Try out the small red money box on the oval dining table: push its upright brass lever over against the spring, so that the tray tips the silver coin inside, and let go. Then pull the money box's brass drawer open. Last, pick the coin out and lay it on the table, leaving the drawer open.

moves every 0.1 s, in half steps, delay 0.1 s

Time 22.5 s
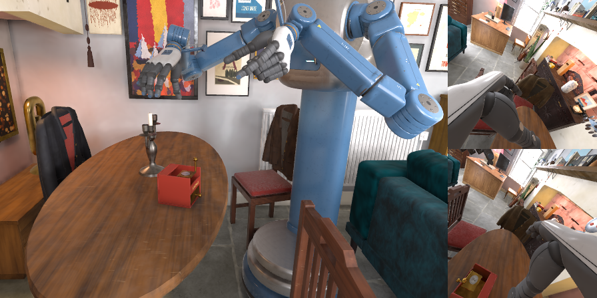C518 R451544532496598483476483404136t521463662i530669663m506669664r482670659l460666631e455522677 L510511469414550493480478595082t522506677i522368678m508438606r486443594l470445585e641539471

R502610499i500489508m500489508r500489508l500490508 L489590562496518493500t499495500i499505500e532532524
R504606499t500503502i500493504m500489507r500489507l500489508 L489590562496520495500t500495500i500505500e531530526
R502604501t500502501i500493504m500494503r500495503l500495504 L489588562496520493500t500495500i500505500e528528525
R502600501t500502502i500495503m500496502r500496502l500496503 L489590562496520493500t500496500i500505500e523526522
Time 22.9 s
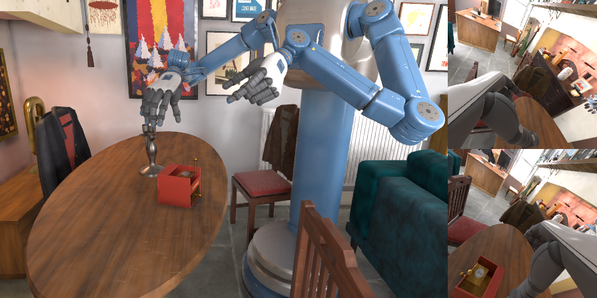C518 R451567532496598483476483404136t521471667i530657672m506656675r482656669l460653642e461529680 L507530482416554502492482598073t521500677i521374678m508438606r486443594l470445585e647545476

R502596501t500505503m500498501 L489588562496520493500t500495500i500505500e519522522
R502594501t500508505 L489590562496518493500t500495500i500505500e517522522
R504588499t500504502 L489588562496518493500t500495500i500505500e513520523
R504570501t500504502 L487590562496520493500t500495500i500505500e511520522
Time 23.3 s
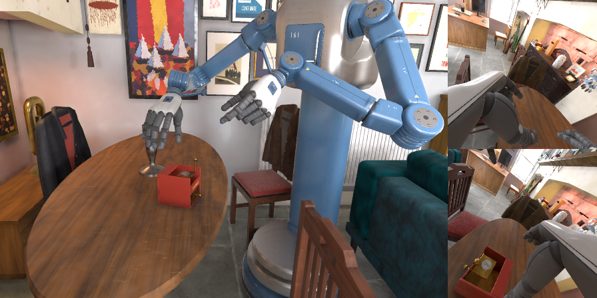C518 R451587532496598483476483404136t521477672i530653675m506653676r482654670l460650644e466536682 L504549495420558511504486599065t521495677i521380678m508438606r486443594l470445585e651550481

R502548501t500503501i500497501m500499500 L486590560496520493500t500495500i500505500e506520521
R500522500t500501501i500499500m500500499 L486588560496520495500t500495500i500505500e502520520
R502508499t501501501m500501500 L489588562498518494500t500495500i500505500e500520521
Ri500502499m500501500 L488588560496518493500t500495500i500505500e495518520
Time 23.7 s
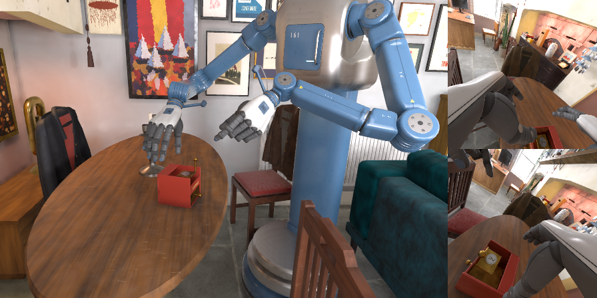C518 R451596532496598483476482404136t521480673i530651675m506652676r482653670l460650644e469540682 L501567509425562520517488598056t521489677i521386678m508438606r486443594l470445585e653555486

L488588560496518493500t500495500i500505500e492516521
L488584558496518493500t500495500i500505500e489516520
L489578555496516493500t500495500i500505500e487516519
L492562542496514495500t500495500i500505500
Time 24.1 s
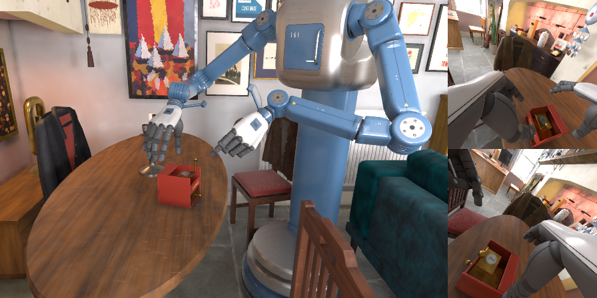C518 R451596532496598483476482405136t522481673i530653675m506654676r482653670l460650644e470540682 L498586521431567527528490595047t521483677i522392678m508438606r486443594l470445585e652559490

L496542528499510496500t500495500i500505500
L500520513t500495500i500505500
Lt500495500i499505500
Lt500495500i499505500
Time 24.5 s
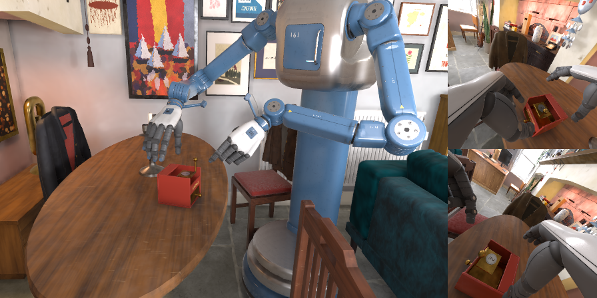C518 R451596532496598483476482405136t522481673i530653675m506654676r482653670l460650644e470540682 L497594527434569531534490594038t521477677i522398678m508438606r486443594l470445585e651561493

Lt500495500i500506500
L502498499t500495500i500506500
Lt500495500i500506500
Lt500495500i500506500
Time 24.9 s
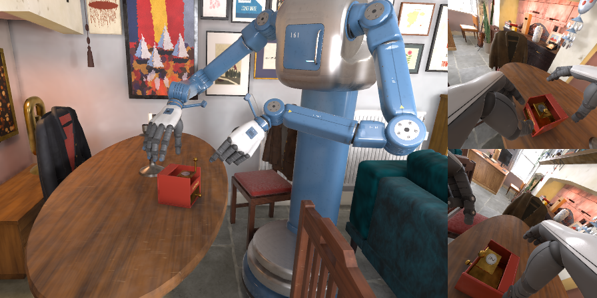C518 R451596532496598483476482405136t522481673i530653675m506654676r482653670l460650644e470540682 L497594527434569531533490594029t521471677i522404678m509438606r486443594l470445585e651561493

L504496501t500495500i500506500
Lt500495500i500507500
Lt500495500i500507500
L504498499t500495500i500507500
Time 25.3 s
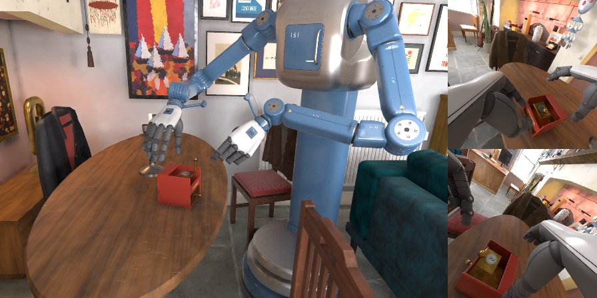C518 R451596532496598483476482405136t522481673i530653675m506654676r482653670l460650644e470540682 L497594527434569531533490594019t521465677i522411679m509438606r486443594l470445585e651561493

Lt500495500i501507500
Lt500495500i501507500
Lt500494500i501507500
Lt500494500i501507500
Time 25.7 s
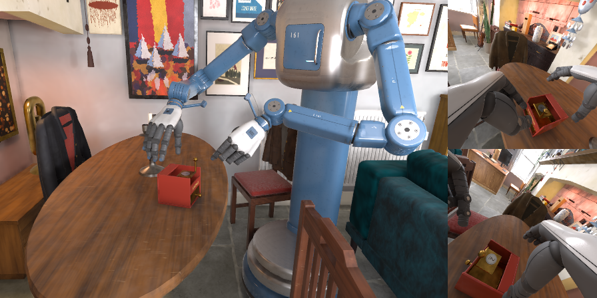C518 R451596532496598483476482405136t522481673i530653675m506654676r482653670l460650644e470540682 L498594527434569531533490594009t521459677i523420679m508438606r486443594l470445585e651561493

Lt500494500i501506500
Lt500494500i500504499
Lt500494500
R505506503 L497502503t500494500
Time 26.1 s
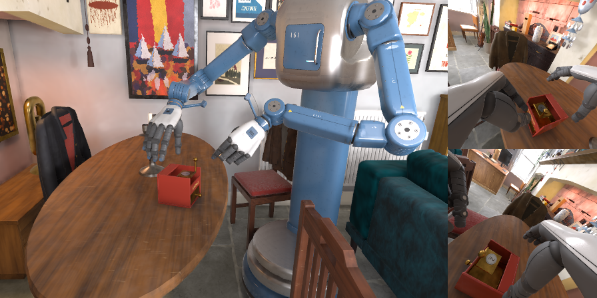C518 R451596532496598483476482405136t522481673i530653675m506654676r482653670l460650644e470540682 L498594527434569531533490594000t522452677i524427678m508438606r486443594l470445585e651561493

R506518505 L492508507t500494500
R507538508 L485514513t500494500
R507550508 L479518514t500494500e474508510
R506556507 L476520518t500497499i500502499
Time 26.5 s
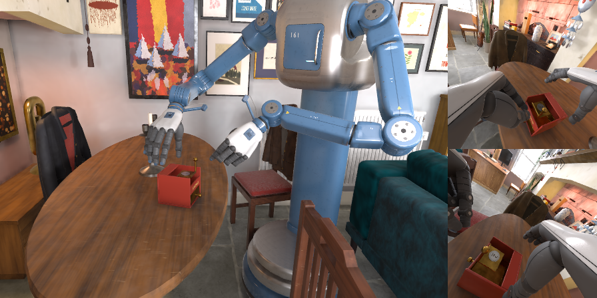C518 R451602533496598483476482404136t522481673i530653675m506654676r482653670l460650644e471541682 L495596528434569531533490594000t522445677i523426678m508438606r486443594l470445585e649562495

R505552503 L475520516t500492497i501508497m501500496r500499496l501499497
R502548501 L478520517t500496498i501505498m501501495r500500496l501499496
R504544501 L479518514i501504499m500500495r500500496
R502540501 L481518514m500500495r500499496l500500496
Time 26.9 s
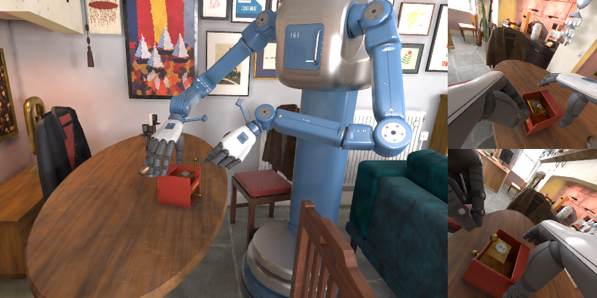C518 R452613534496598483476482404136t522481673i530653675m506654676r482653670l460650644e474545682 L489601531434569531533490594000t522444677i524427678m509438602r486443590l470444582e644564498

R504532501 L485512513l500499497
R502518501 L492508507m500500497r500499497
hold
Li500503499
